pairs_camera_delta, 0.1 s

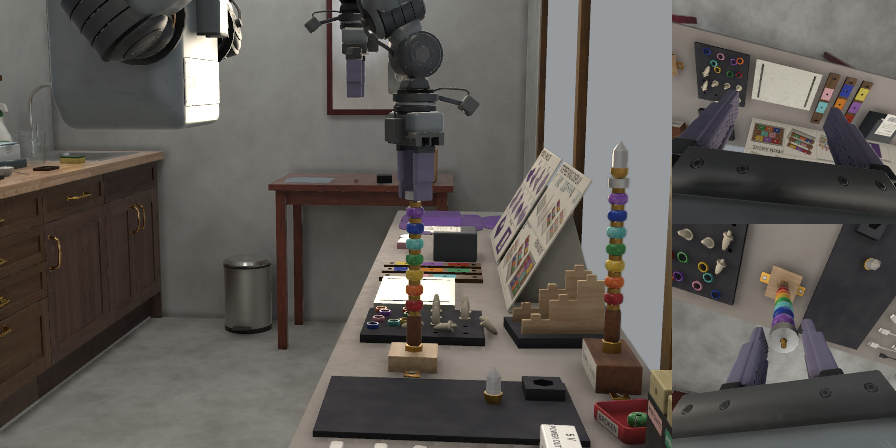R 123 -51 1356, 1 99 15, 39 13 -91, 39. L 40 -268 1762, 0 99 15, 9 -15 98, 94. Base. Camera 1242, 0 -99 -15

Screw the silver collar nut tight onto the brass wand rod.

R: position x=+0 y=-1 z=+0 rotation rx=-0.1 ry=-25.7 rz=-4.0 | L: position x=+0 y=+0 z=+0 | base forward=+0 left=+0 turn_left=+0.0
